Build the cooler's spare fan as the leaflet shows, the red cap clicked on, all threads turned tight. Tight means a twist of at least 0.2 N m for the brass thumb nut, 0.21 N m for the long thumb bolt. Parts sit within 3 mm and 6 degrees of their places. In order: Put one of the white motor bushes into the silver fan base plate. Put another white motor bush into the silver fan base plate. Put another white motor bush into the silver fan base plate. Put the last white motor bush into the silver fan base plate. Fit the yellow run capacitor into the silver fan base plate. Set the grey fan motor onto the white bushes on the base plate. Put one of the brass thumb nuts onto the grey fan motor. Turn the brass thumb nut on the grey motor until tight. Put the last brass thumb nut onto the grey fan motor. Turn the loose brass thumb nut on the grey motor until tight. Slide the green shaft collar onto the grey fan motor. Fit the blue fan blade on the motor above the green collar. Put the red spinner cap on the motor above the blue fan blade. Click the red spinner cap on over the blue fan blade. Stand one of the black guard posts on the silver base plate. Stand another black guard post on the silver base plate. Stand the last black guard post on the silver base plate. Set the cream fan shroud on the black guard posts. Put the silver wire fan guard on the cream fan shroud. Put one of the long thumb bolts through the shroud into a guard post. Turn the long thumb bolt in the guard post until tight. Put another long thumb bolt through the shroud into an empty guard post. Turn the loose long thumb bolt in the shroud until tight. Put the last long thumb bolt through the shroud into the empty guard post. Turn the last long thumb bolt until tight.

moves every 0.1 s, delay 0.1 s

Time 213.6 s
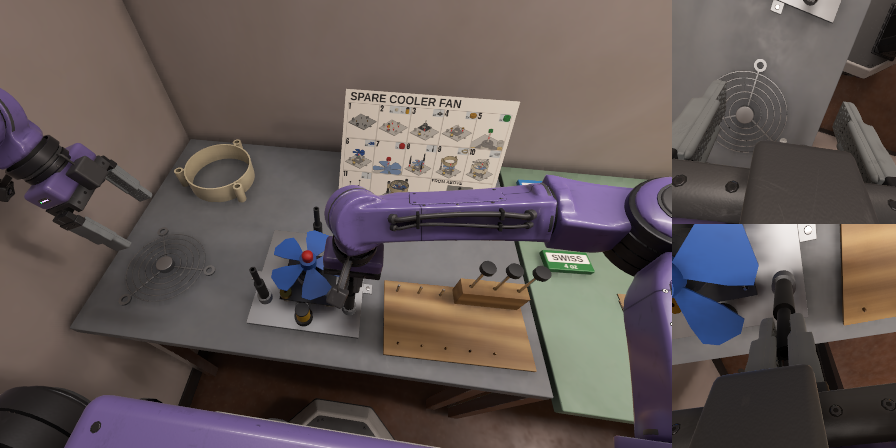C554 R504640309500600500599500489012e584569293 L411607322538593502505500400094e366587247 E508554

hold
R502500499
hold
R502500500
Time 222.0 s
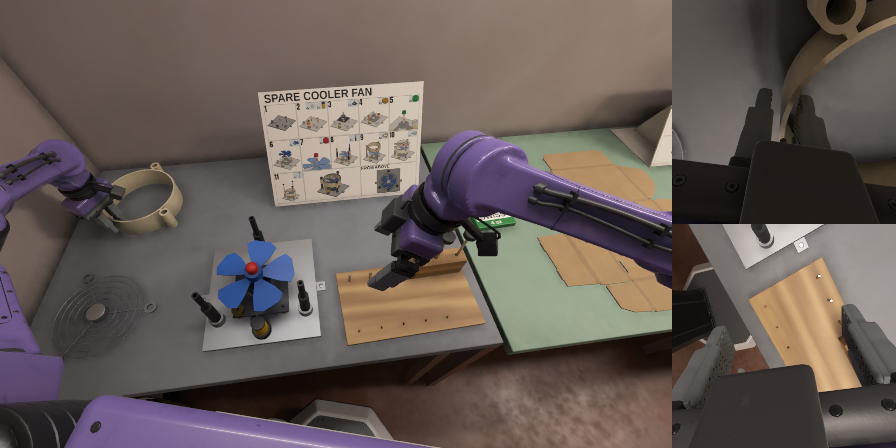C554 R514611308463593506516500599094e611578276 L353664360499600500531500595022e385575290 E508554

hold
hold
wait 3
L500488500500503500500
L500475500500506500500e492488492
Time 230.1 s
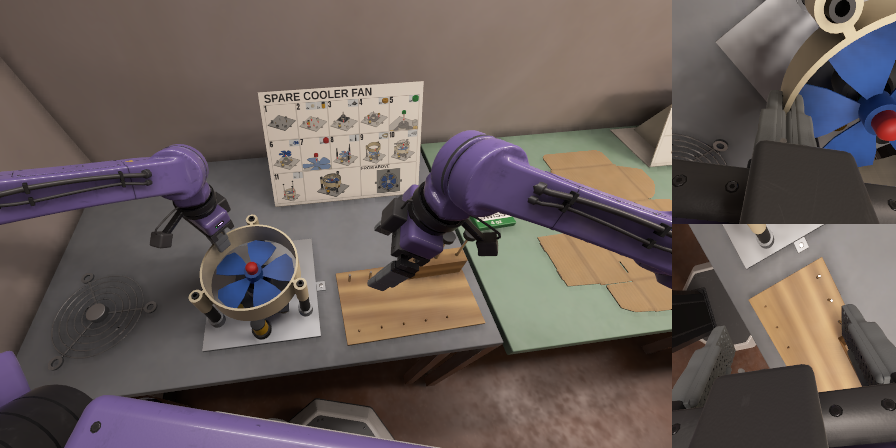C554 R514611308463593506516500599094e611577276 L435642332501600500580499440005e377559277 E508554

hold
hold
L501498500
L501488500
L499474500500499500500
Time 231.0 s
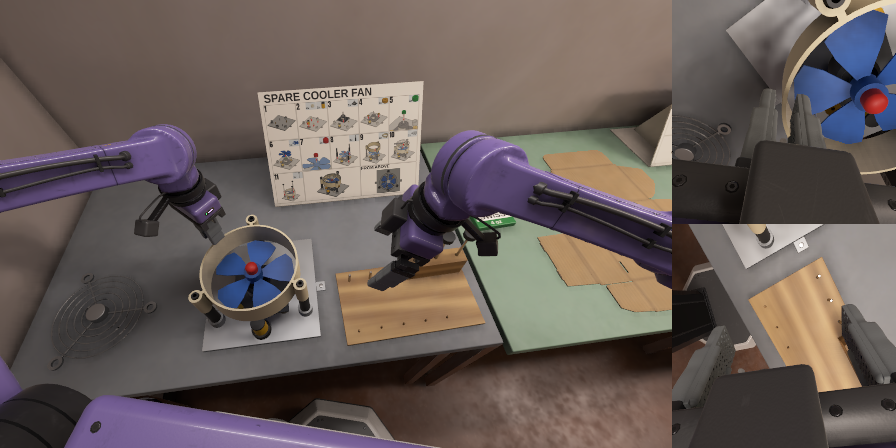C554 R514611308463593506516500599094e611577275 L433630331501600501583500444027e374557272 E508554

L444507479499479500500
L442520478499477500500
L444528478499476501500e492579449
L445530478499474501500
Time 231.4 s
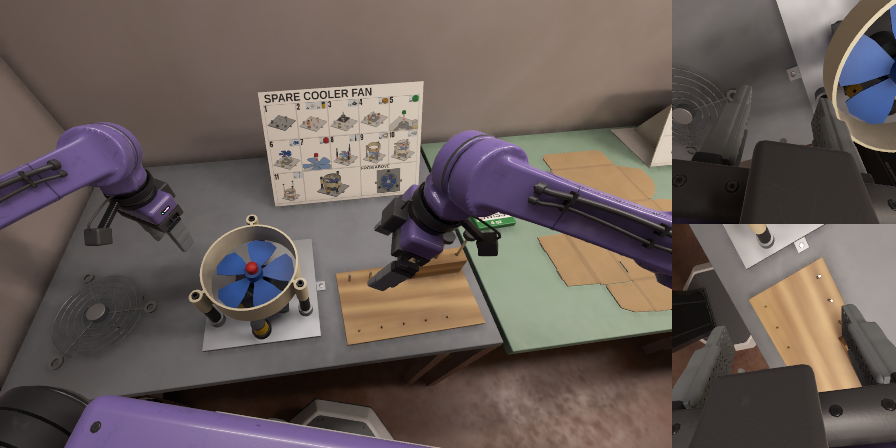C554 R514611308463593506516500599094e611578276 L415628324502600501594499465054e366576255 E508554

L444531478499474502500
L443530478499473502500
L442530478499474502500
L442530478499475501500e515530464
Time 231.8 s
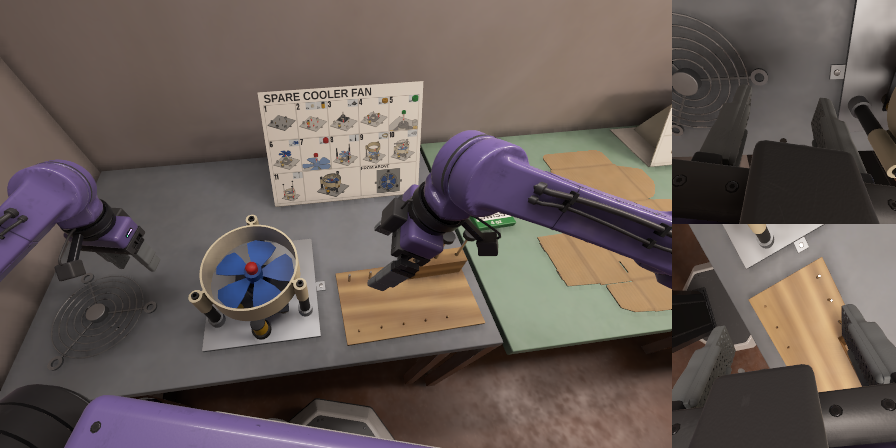C554 R514611308463593506516500599094e611578276 L396638316502600501600498496054e368598238 E508554

L443531478499476501500e516527468
L445531479499478501500e517525474
L449531480499481501500e515521479
L455530483499486501500e514518485
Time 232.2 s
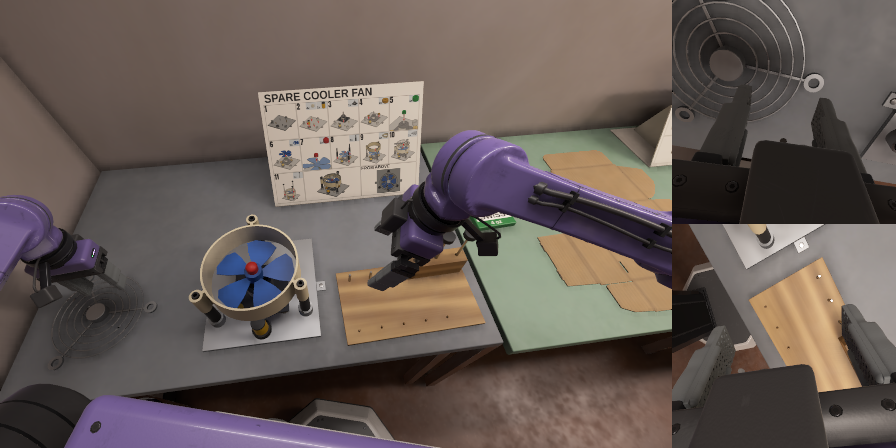C554 R514611308463593506516500599094e611578276 L376649309501600501597499525054e374608226 E508554

L468527487499490501500e511515491
L479521492500494501500
L490514496500497501500
hold
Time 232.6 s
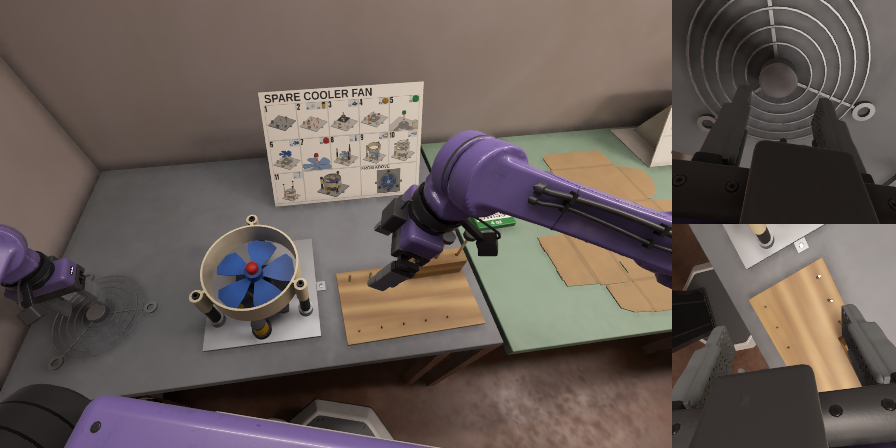C554 R514611308463593506516500599094e611578276 L364659304501600500592499539054e378614222 E508554

hold
hold
L501506500
L501513501e499499499
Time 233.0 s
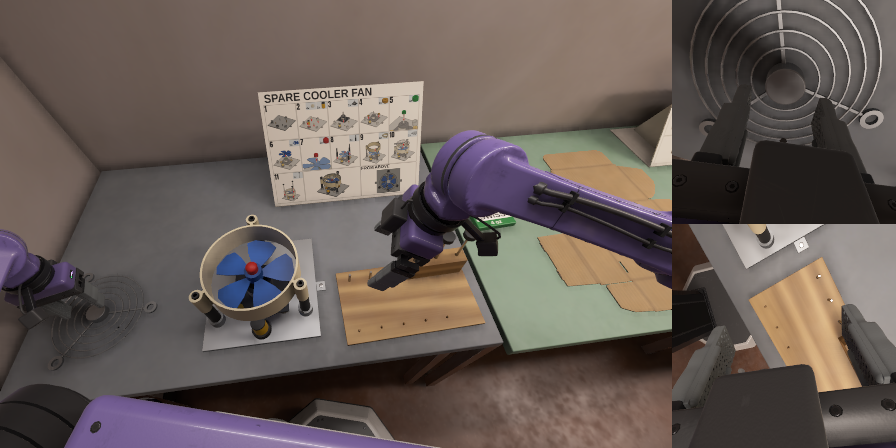C554 R514611308463593506516500599094e611578276 L362660304500600500592500539054e378614222 E508554

L501520501500499501500e498496499
L500522501
L501520500
L501515500
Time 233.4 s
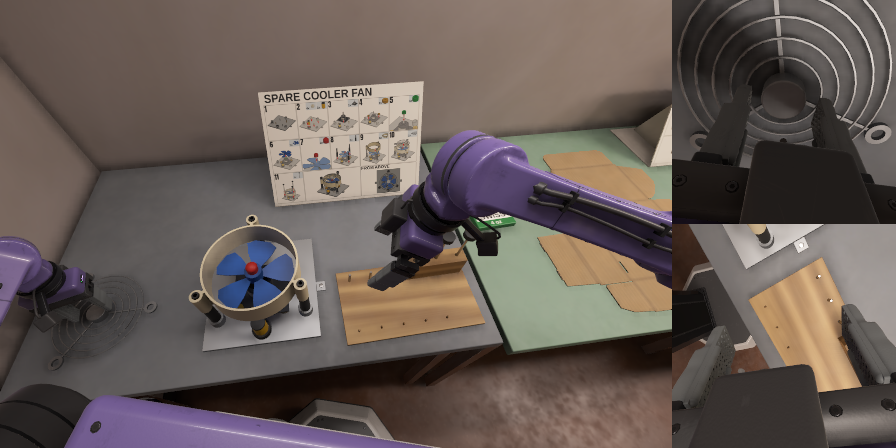C554 R514611308463593506516500599094e611578276 L363667304500600500592501540054e378614221 E508554

L500508500
hold
hold
L500500500500500500460
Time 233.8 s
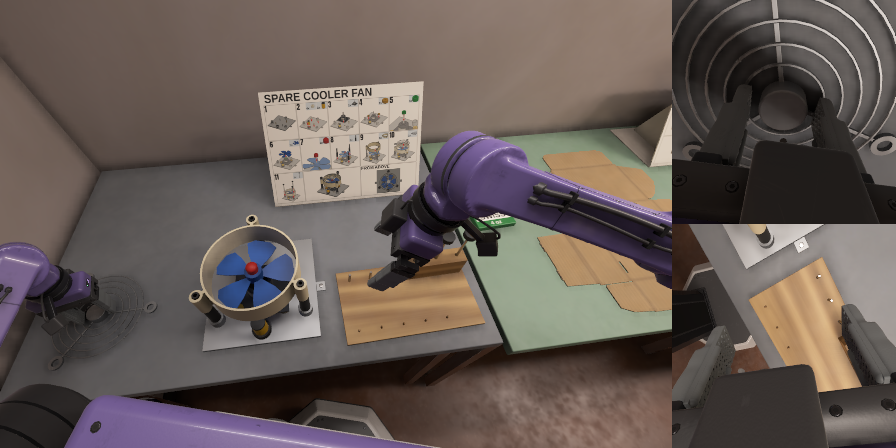C554 R514611308463593506516500599094e611578276 L363670304500600500592500540054e379615221 E508554

L500500500500500500460
L500500500500500500460
L500500500500500500490
L500500500500500500490
L500500500500500500490
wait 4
L500487500500501500500
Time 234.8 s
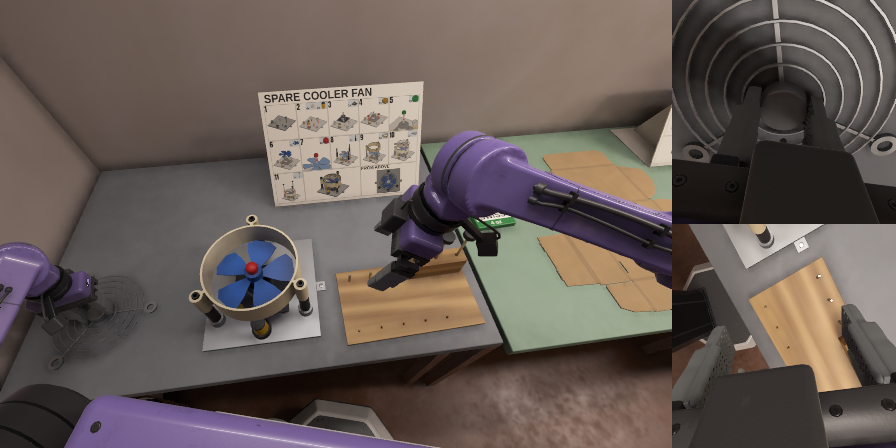C554 R514611308463593506516500599094e611578276 L363670304500600500592500540038e379615221 E508554

L500473500500502500500e494491500
L501454501500504500500e490485500
L504443500500505500500e488480501
L511437501500506500500e485474503
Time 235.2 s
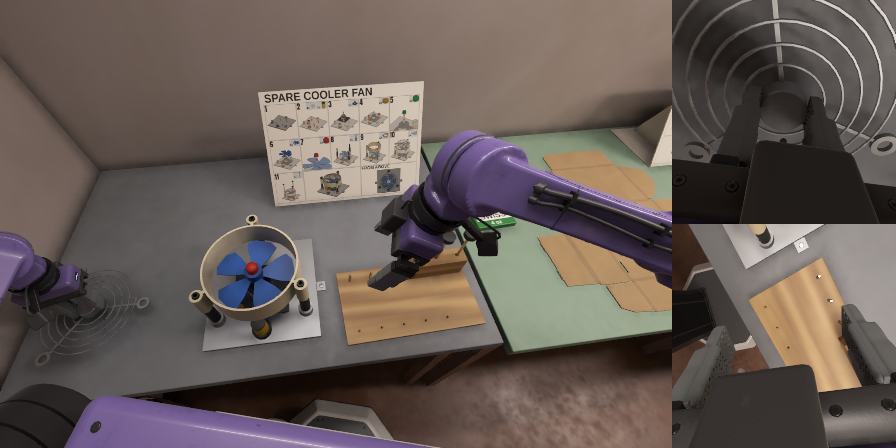C554 R514611308463593506516500599094e611577276 L363660304500600500593500537038e377612221 E508554

L519437503500507500500e485471505
L533445505499508500500e485472509
L545454507499509500500
L556467508499510500500
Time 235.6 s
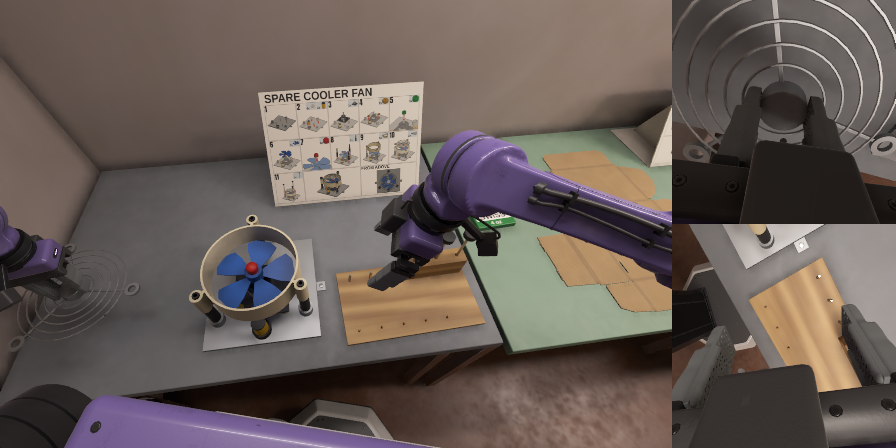C554 R514611308463593506516500599094e611577276 L371639305499600500596501529038e372603222 E508554

L562476509500510499500
L566484509500511499500
L567487509500511499500e491480531
L567489508500511499500e493477538
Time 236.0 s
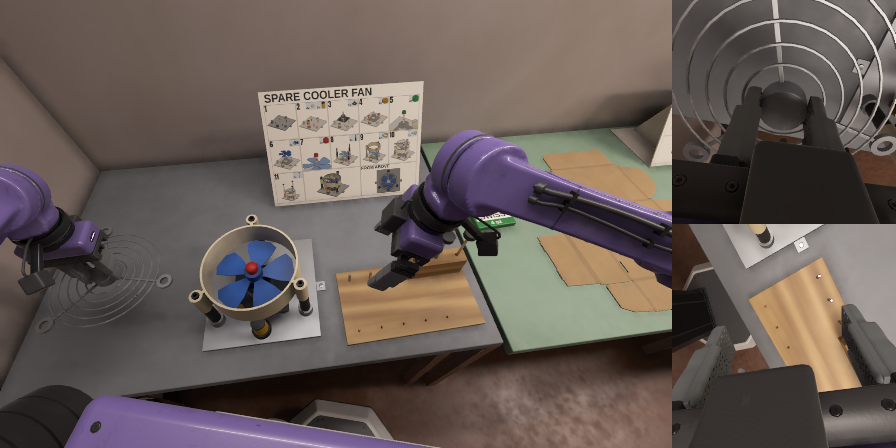C554 R514611308463593506516500599094e611577276 L392631308499600500599501517038e368594229 E508554

L567489509500510499500e494474543
L567489509500510499500
L567489509500510499500
L567489509500509499500
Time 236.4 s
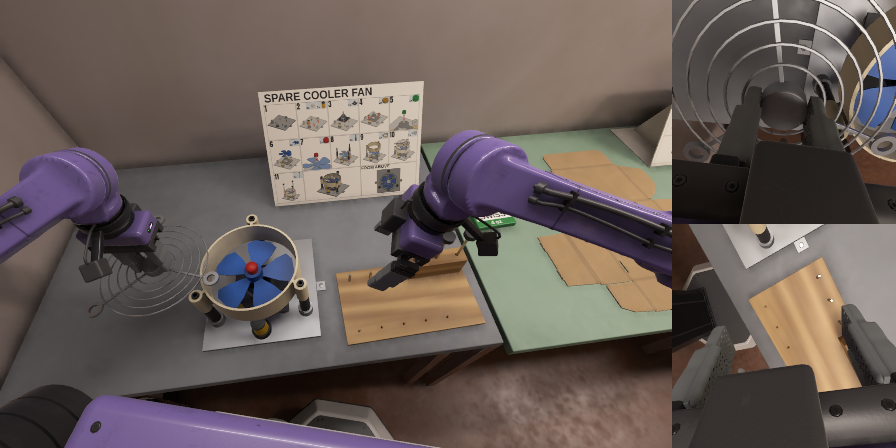C554 R514611308463593506516500599094e611577276 L416627312499600500600501504038e365584244 E508554

L567489508500509499500
L568491509501508499500
L566495509501507499500
L557506507501506499500
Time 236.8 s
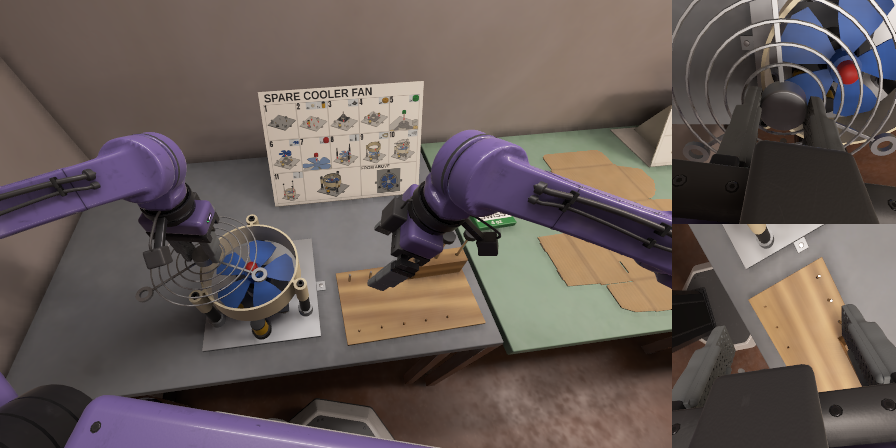C554 R514611308463593506516500599094e611577276 L439624315499600500600501493038e369567265 E508554

L544516506500504499500
L526522503
L511520502500501499500
L502513500
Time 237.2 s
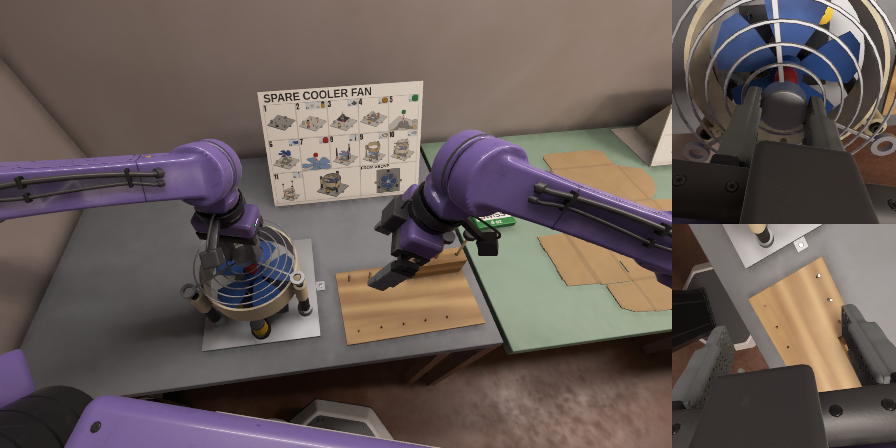C554 R514611308463593506516500599094e611577275 L453629317499600499599501489038e379557280 E508554

hold
L500501500
Le500504501
hold
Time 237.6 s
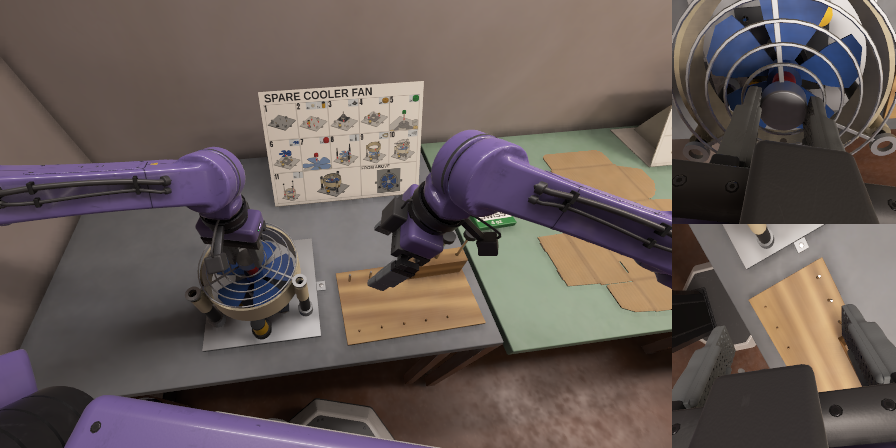C554 R514611308463593506516500599094e611577276 L454632317500600500599500488038e380558281 E508554

hold
hold
hold
L500500499501500500500
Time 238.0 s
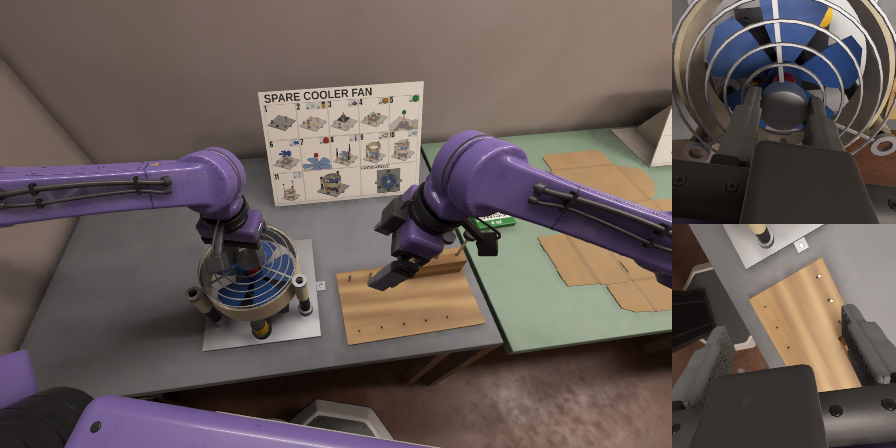C554 R514611308463593506516500599094e611577276 L454632318500600500599500488038e380559282 E508554

L500501499
L500503499
L500504500
L500505500
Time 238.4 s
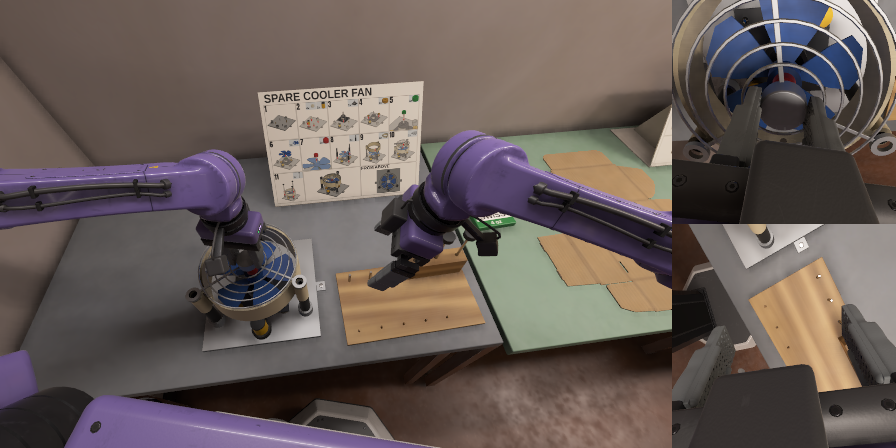C554 R514611308463593506516500599094e611577276 L454633317500600501599500488038e380559281 E508554

L500505500
hold
L500499500
hold
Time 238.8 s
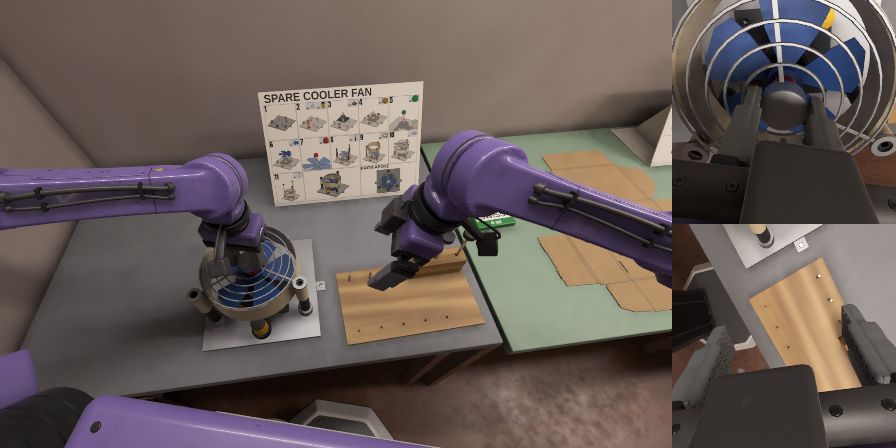C554 R514611308463593506516500599094e611578276 L453634318499600501599501488038e380559282 E508554

hold
hold
hold
hold
L500494499500500501500
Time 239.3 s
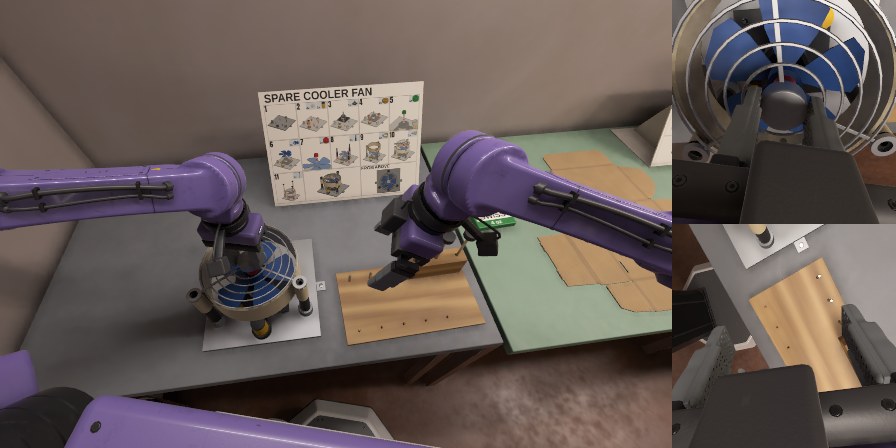C554 R514611308463593506516500599094e611577276 L453634318500600501599500488038e380560282 E508554

L500489499
L501490500
L501496500
L501502501
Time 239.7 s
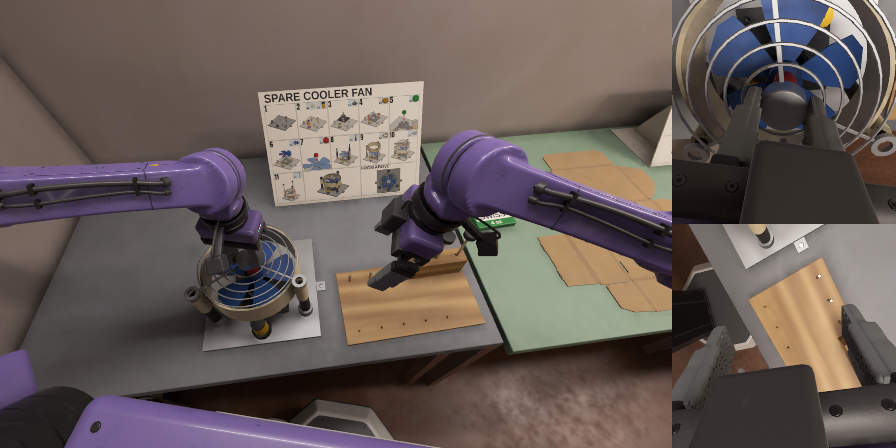C554 R514611308463593506516500599094e611577276 L454631317499600501599501488038e380558281 E508554

L500504500
hold
hold
hold
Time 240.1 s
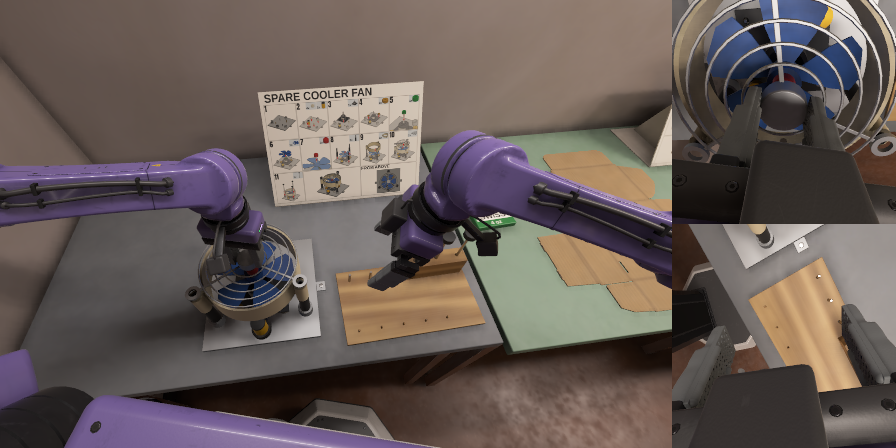C554 R514611308463593506516500599094e611577275 L454632317499600500599501488038e380558282 E508554

L500500500
L500501500501500499500
hold
hold
L500499500501500500500
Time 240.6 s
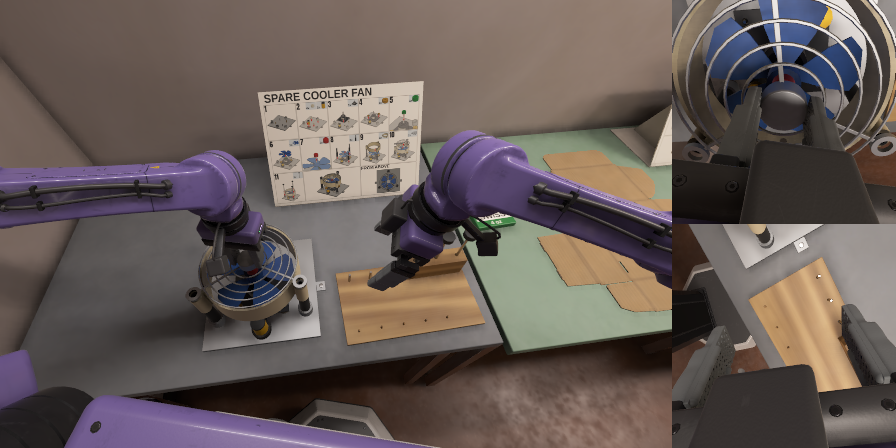C554 R514611308463593506516500599094e611577275 L454633317500600501599500488038e380559281 E508554

L500499500
hold
hold
hold
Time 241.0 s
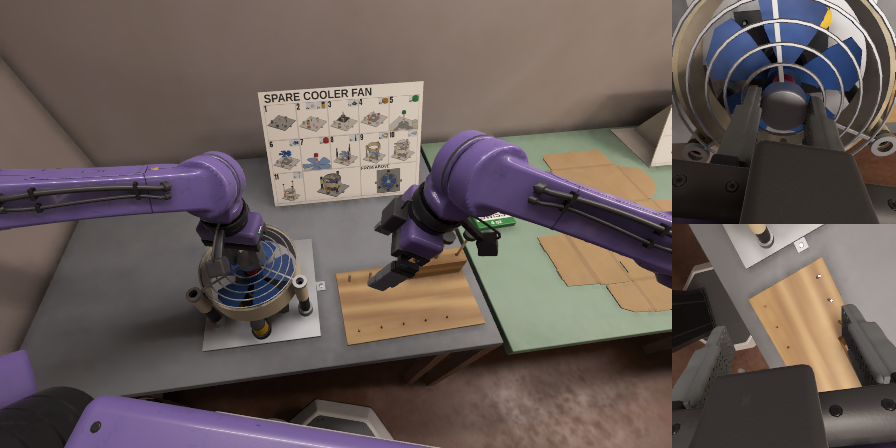C554 R514611308463593506516500599094e611577276 L454633318500600502599500488038e380559281 E508554

L500500500
L500501500
L500503500
L500504500
L500504500
hold
